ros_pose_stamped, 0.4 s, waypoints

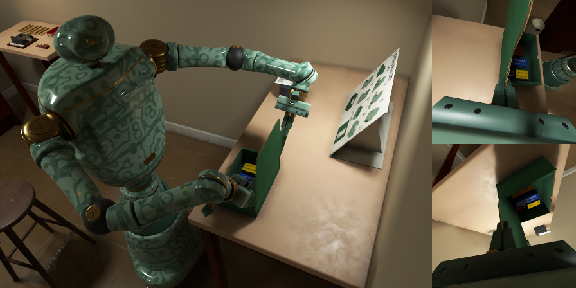R 575 2 176, 10 62 -77, -98 20 3, 2. L 560 292 177, -2 -65 -76, -100 1 2, 2. Base. Camera 911 -503 983, -47 55 -69, 83 55 -12
right_pose: {position: {x: 0.5753, y: 0.0022, z: 0.1765}, orientation: {x: -0.594, y: 0.731, z: 0.223, w: 0.252}}
right_gripper: {position: 0.0021}
left_pose: {position: {x: 0.5596, y: 0.2921, z: 0.1770}, orientation: {x: 0.661, y: -0.667, z: 0.237, w: 0.251}}
left_gripper: {position: 0.0022}
base: {forward: 0.0000, left: 0.0000, turn_left: 0.000}

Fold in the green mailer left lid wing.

right_pose: {position: {x: 0.5662, y: 0.0050, z: 0.1771}, orientation: {x: -0.496, y: 0.803, z: 0.186, w: 0.274}}
right_gripper: {position: 0.0001}
left_pose: {position: {x: 0.5470, y: 0.2908, z: 0.1776}, orientation: {x: 0.762, y: -0.551, z: 0.273, w: 0.205}}
left_gripper: {position: 0.0000}
base: {forward: 0.0003, left: 0.0008, turn_left: -0.001}
